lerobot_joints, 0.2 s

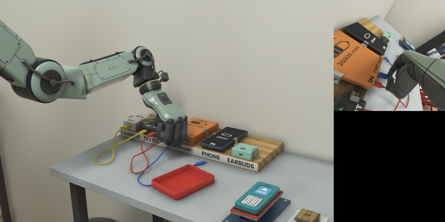R joints -19 36 57 -35 -99 91, 685 92 39, -8 2 -100, 23 -97 -4, 0, tips 18 47 129, 25 62 131, 8 52 82, -13 50 73. Torso joints 688. Base. Camera 81 -916 543, 48 81 -32, 85 -52 -3
{"j1.pos": -19.2, "j2.pos": 35.7, "j3.pos": 57.1, "j4.pos": -34.5, "j5.pos": -98.9, "j6.pos": 91.1, "grip.pos": 0, "thumb_x.pos": 18.2, "thumb_y.pos": 47.2, "thumb_z.pos": 129.5, "index_x.pos": 25.1, "index_y.pos": 62.0, "index_z.pos": 131.4, "middle_x.pos": 8.2, "middle_y.pos": 52.4, "middle_z.pos": 82.2, "ring_x.pos": -13.3, "ring_y.pos": 49.8, "ring_z.pos": 73.1, "t1.pos": 688.0, "forward.pos": 0.0, "left.pos": 0.0, "turn_left.pos": 0.0}

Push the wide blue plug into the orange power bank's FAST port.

{"j1.pos": -19.3, "j2.pos": 36.7, "j3.pos": 55.6, "j4.pos": -34.4, "j5.pos": -98.3, "j6.pos": 91.5, "grip.pos": 0, "thumb_x.pos": 22.4, "thumb_y.pos": 52.4, "thumb_z.pos": 126.6, "index_x.pos": 25.9, "index_y.pos": 56.7, "index_z.pos": 128.3, "middle_x.pos": 8.2, "middle_y.pos": 52.5, "middle_z.pos": 84.2, "ring_x.pos": -13.3, "ring_y.pos": 48.8, "ring_z.pos": 75.0, "t1.pos": 688.0, "forward.pos": -0.1, "left.pos": 0.0, "turn_left.pos": 0.0}
